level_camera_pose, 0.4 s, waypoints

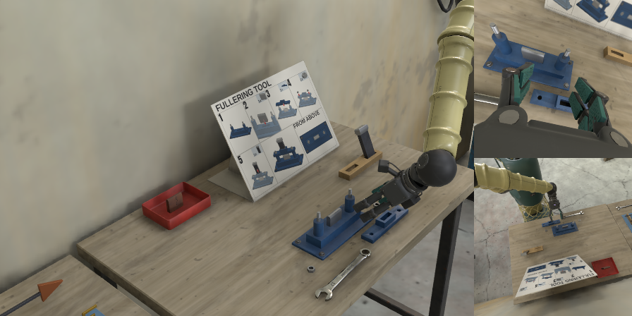R 298 898 1279, -49 73 47, 69 0 73, 76. Base. Camera 988, -3 50 86, 100 5 0
R575724570451573547569500573076 B500500500

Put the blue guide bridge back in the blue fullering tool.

R591727572450573547569500572076 B501500500
